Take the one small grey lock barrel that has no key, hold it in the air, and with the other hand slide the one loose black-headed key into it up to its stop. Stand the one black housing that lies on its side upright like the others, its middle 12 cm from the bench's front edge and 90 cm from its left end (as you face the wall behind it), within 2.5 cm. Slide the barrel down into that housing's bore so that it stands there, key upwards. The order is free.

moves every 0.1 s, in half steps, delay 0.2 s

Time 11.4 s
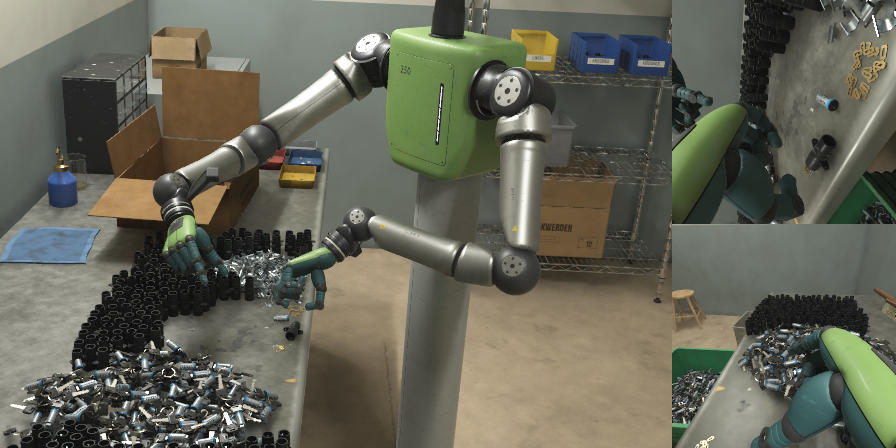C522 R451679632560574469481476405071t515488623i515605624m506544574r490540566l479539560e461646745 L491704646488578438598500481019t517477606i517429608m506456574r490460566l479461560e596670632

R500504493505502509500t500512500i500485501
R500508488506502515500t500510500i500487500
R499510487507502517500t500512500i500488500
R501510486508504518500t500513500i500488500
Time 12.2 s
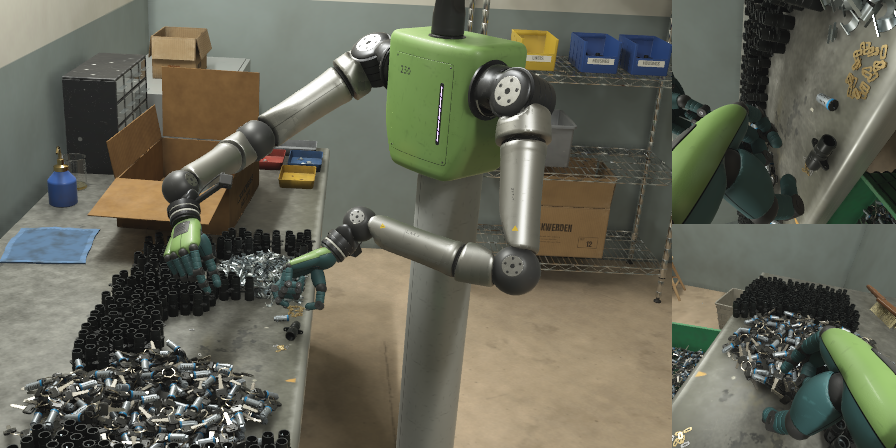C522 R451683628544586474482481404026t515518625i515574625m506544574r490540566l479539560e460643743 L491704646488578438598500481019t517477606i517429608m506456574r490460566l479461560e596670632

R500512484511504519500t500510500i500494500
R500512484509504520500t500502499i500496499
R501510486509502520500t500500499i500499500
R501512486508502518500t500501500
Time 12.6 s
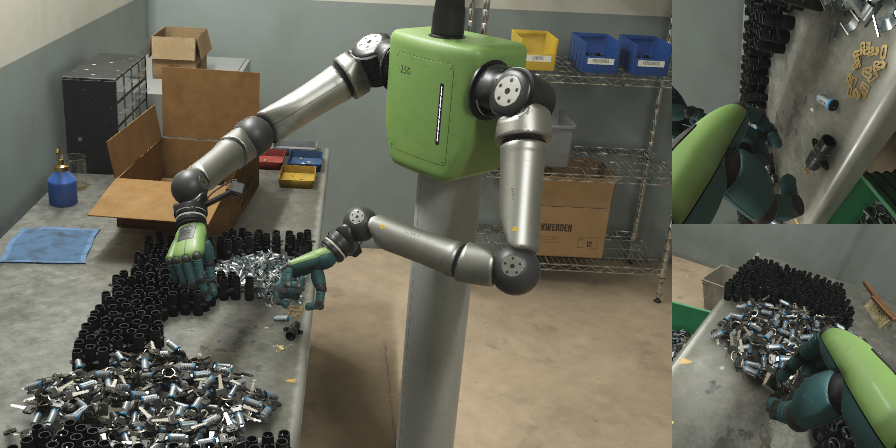C522 R450686624531593480482485403009t515529625i515562626m506544574r490540566l479539560e459640740 L491704646488578438598500481019t517477606i517429608m506456574r490460566l479461560e596670632

R500512484508504518500t501505499i501496499m500500499r500500499l500500499
R500512484509504520500t501508499i501493498m500500497r500500497l500500497
R503512485509504520500t500502500i500501500m500500501r499500500l500499500
R501514486509504520500i499500500m500500501r500500501l500500501
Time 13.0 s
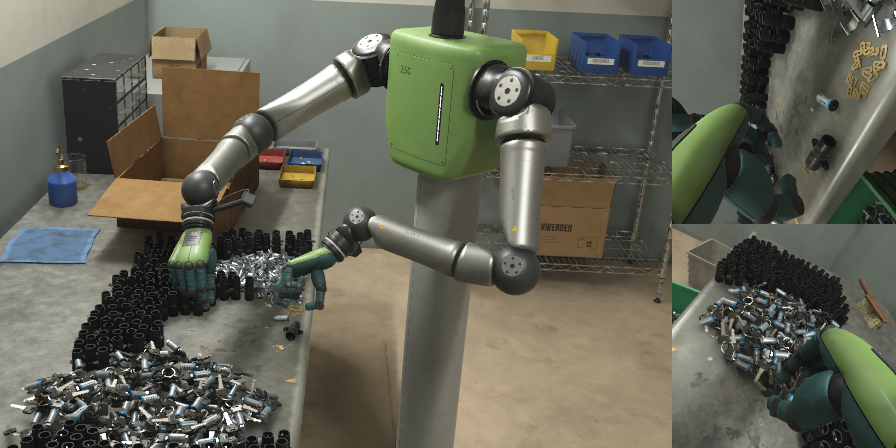C522 R450688621517598486482489402005t515532624i516559625m506544574r490540566l479540559e459637735 L491704646488578438598500481019t517477606i517429608m506456574r490460566l479461560e596670632

R500514484509502520500t499497501i499504501
R501514486511502519500t500499501e509484472
R503512485510504517500
R501512486509504520500
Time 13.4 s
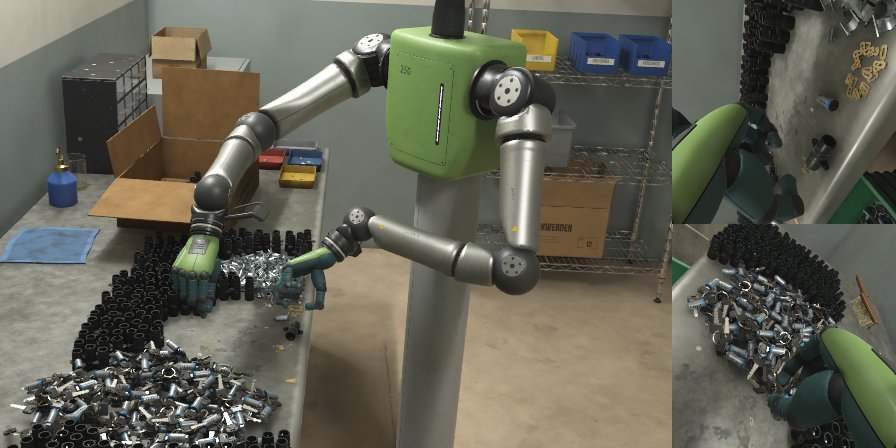C522 R449692618502600493481494402005t515532624i516560625m506544574r490540566l479539559e461635730 L491704646488578438598500481019t517477606i517429608m506456574r490460566l479461560e596670632

R503514485509502520500
R500514484508502518500
R501514486507502517500
R500516488505502513500
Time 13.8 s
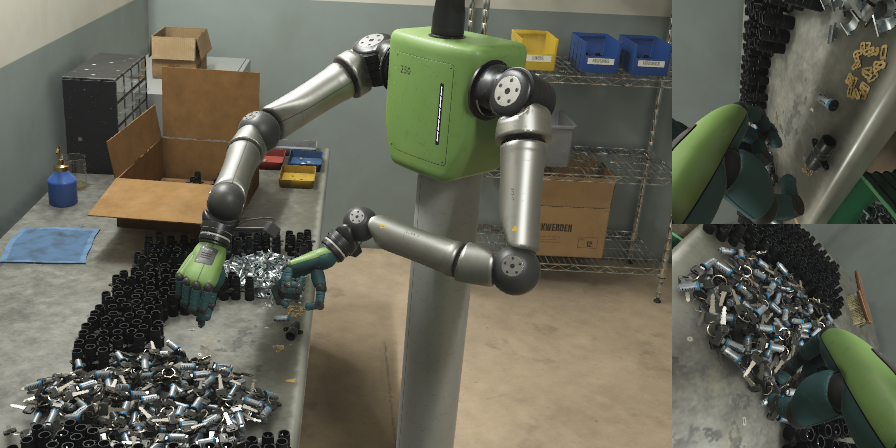C522 R449694615487599501479498402005t515532625i515561625m506544574r490540566l479539559e464633723 L491704646488578438598500481019t517477606i517429608m506456574r490460566l479461560e596670632

R501518490504502507500
R502522492
R500522493
R499522494
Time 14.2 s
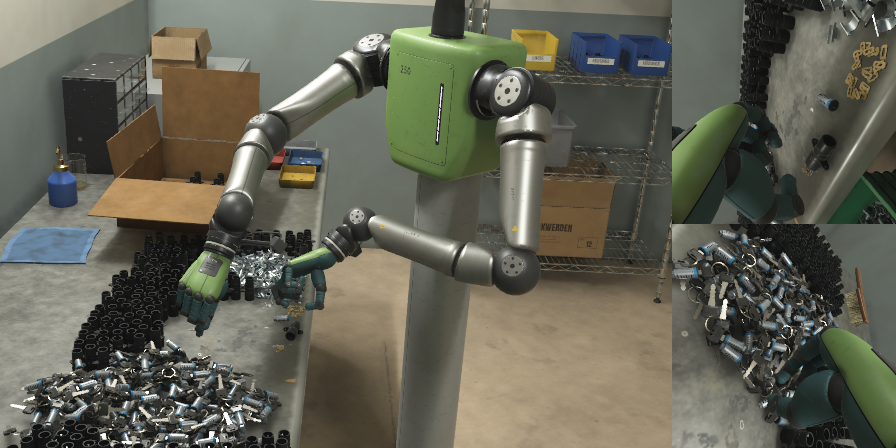C522 R449698613480598505478500402005t515532625i515561625m506544574r490540566l479539559e468633718 L491704646488578438598500481019t517477606i517429608m506456574r490460566l479461560e596670632

R500520493
R500520493
R499516494
R500510496
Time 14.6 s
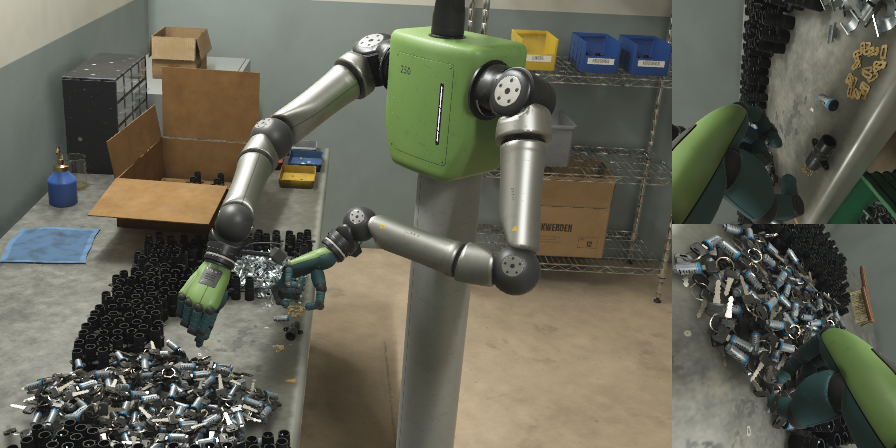C522 R449703611480598505478500402005t515532625i515561625m506544574r490540566l479539559e472634715 L491704646488578438598500481019t517477606i517429608m506456574r490460566l479461560e596670632

R501504497
R500502500
hold
hold
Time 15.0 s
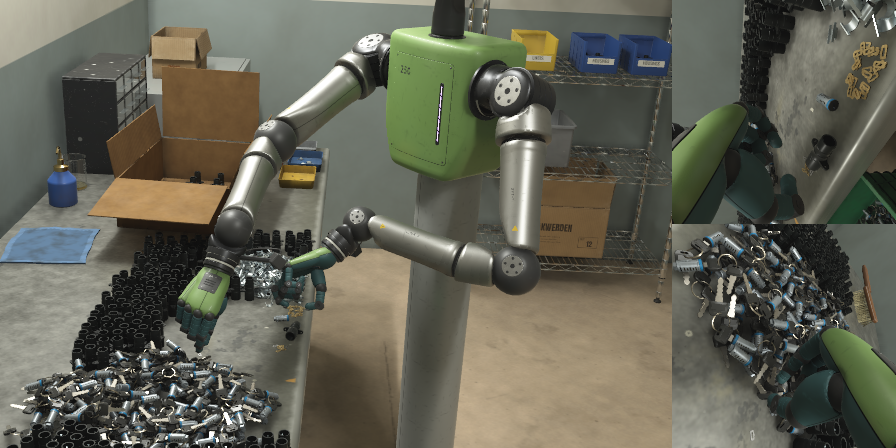C522 R449705611480598505478500402005t515532625i515561625m506544574r490540566l479539559e474635713 L491704646488578438598500481019t517477606i517429608m506456574r490460566l479461560e596670632

R500500500498500501500t500503499i500499500
R500502500496500500500
R500506500490502499500t500507498i501495498m500500498r500500499l500500499
R500510500487504498500t499500500i500499500m500500501r499500500l500499500
R501512502486504499500t500502500i500497500m500500499r500500499
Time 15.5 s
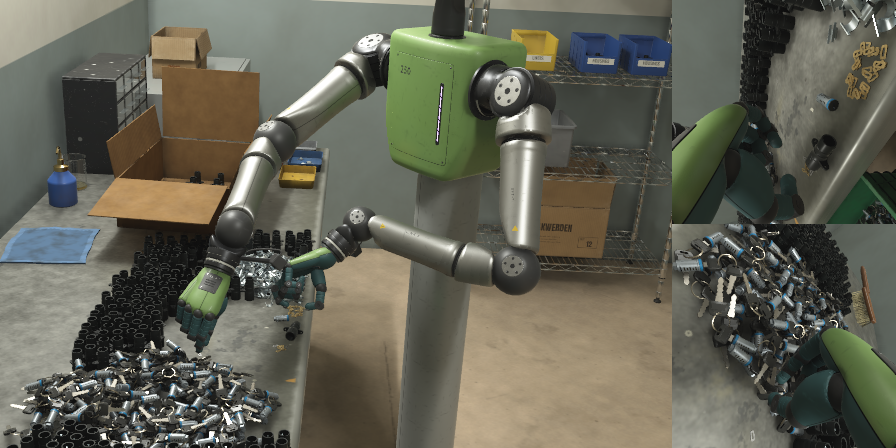C522 R449705611480598503478499402003t515534624i516560625m506544574r490540566l479539559e473635714 L491704646488578438598500481019t517477606i517429608m506456574r490460566l479461560e596670632

R501512502486504499500t500503499i500496499m500500497r500500497l500500498
R498510501486504499500t501505499i501495499l501500497
R500510500486502499500t500498501i500502501m500500502r500500502l500500501
R500508500490502499500t500501500i500499500m500500502r500500501l500500501
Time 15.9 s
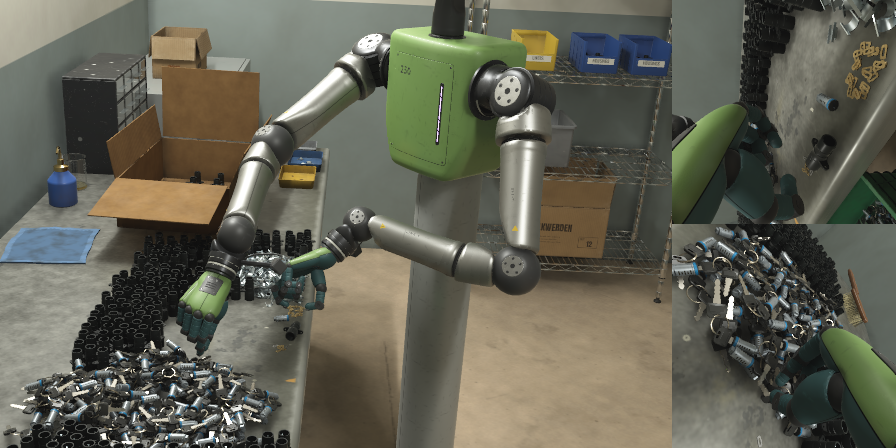C522 R449707610481598494475489404000t515538623i516556624m506544572r490540564l478539559e472639718 L491704646488578438598500481019t517477606i517429608m506456574r490460566l479461560e596670632

R501506502495502499500t499496501i499503501m500500503r500500502l500500502
Rt500498501r500500501
R500500500497500499500
hold
